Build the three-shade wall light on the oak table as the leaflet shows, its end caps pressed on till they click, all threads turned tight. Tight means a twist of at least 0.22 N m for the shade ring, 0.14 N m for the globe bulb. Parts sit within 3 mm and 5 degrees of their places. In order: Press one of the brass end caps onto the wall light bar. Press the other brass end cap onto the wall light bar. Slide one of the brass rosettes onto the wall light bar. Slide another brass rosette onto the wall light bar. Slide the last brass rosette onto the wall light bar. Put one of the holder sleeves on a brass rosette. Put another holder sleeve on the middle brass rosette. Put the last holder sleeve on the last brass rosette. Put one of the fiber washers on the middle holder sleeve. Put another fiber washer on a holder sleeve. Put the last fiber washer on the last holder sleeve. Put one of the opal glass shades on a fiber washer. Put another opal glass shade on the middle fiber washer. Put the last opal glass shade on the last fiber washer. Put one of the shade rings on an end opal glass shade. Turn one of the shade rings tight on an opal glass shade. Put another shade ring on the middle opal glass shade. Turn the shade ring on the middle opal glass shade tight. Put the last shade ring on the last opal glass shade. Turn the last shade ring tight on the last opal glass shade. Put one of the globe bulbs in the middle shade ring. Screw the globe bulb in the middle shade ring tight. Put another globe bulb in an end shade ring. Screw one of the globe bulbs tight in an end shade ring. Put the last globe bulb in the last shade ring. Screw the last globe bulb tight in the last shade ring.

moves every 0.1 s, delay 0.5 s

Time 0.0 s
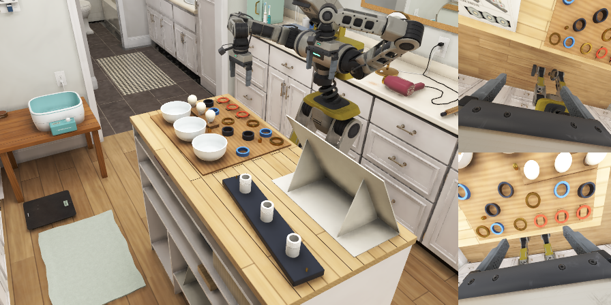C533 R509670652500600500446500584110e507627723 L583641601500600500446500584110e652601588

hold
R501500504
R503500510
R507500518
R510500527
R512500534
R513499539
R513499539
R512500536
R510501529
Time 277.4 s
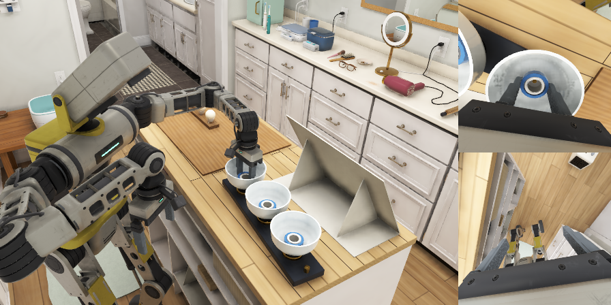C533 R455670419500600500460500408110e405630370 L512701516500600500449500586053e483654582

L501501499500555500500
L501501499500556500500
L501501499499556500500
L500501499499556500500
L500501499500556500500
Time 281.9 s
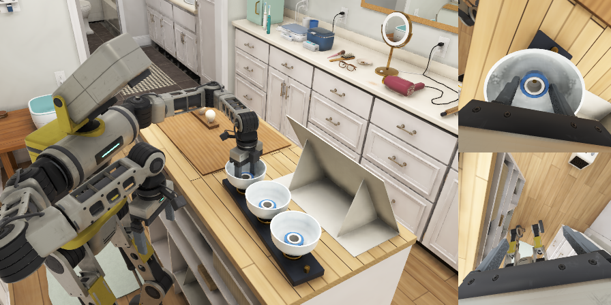C533 R455670419500600500460500408110e405630370 L512701516500600500563500578061e483654582

L500500500500445500500
L500500500500445500500
L500500500500445500500
L500500500500445500500
L500500500500448500481
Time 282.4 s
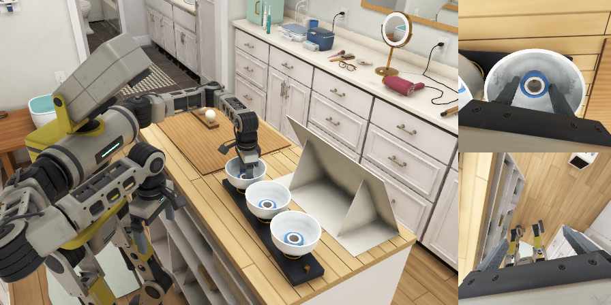C533 R455670419500600500460500408110e405630370 L512701516500600501465499594061e483654582

L500500500500466500500
L500500500500489500500
L500500500500519500500e500497500
L500500500500543500500
L500500500500554500500
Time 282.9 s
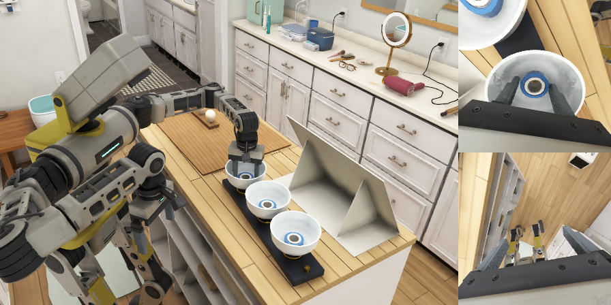C533 R455670419500600500460500408110e405630370 L512701516500600500402500518061e483655582

L500500500500555500500
L500500500500556500500
L500500500500556500500
L500500500500556500500e500496501
L500500500500556500500
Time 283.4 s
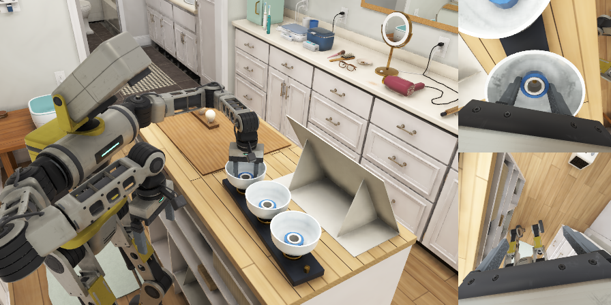C533 R455670419500600500460500408110e405630370 L512701516500600500402500519053e483654582

L501500500500556500500
L501500500500555500500
L501500500500555500500
L501500500500556500500
L500500500500556500500
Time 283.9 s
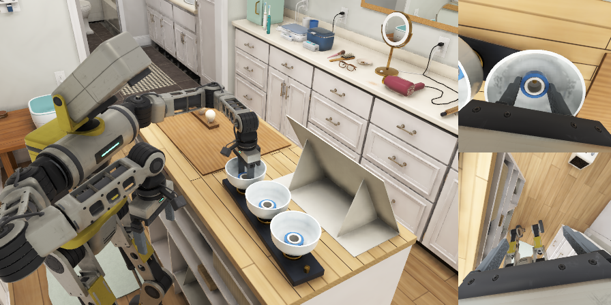C533 R455670419500600500460500408110e405630370 L512701516500600500468500595053e483654582

L500500499500556500500
L500500499500556500500e500498500
L500500499500556500500
L500501499500556500500
L500501499500556500500
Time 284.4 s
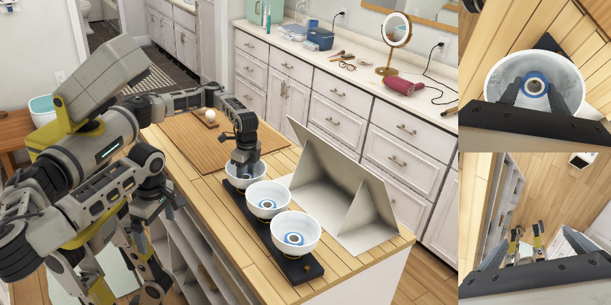C533 R455670419500600500460500408110e405630370 L512702516500600500566500575053e483654582

L500501499500556500500
L500501499500556500500e500496501
L500501499500556500500
L500501499500556500500
L500501500500556500500
